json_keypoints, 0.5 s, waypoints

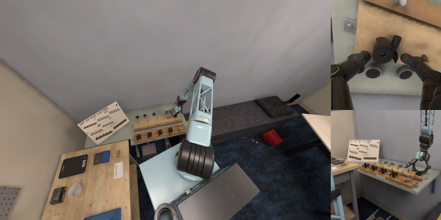R 666 -323 913, 12 12 -99, 0 99 12, 59, tips 0 -42 176, 30 122 159, 0 40 178, -30 125 157. Base. Camera 6 167 2048, 54 -28 -79, -47 -89 0
{"arm": {"points": [652.3, -337.4, 1031.1, 666.3, -361.6, 908.0, 666.1, -283.7, 917.7], "thumb": [0.0, -42.3, 175.7], "index": [30.3, 122.4, 159.1], "middle": [0.0, 39.5, 177.9], "ring": [-30.3, 124.8, 156.9]}, "base": [0.0, 0.0, 0.000]}

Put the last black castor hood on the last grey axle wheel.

{"arm": {"points": [652.2, -336.8, 1025.7, 666.5, -348.5, 904.3, 666.3, -296.4, 910.5], "thumb": [0.0, -36.5, 175.8], "index": [30.3, 124.8, 156.8], "middle": [0.0, 30.3, 177.9], "ring": [-30.3, 124.5, 157.2]}}
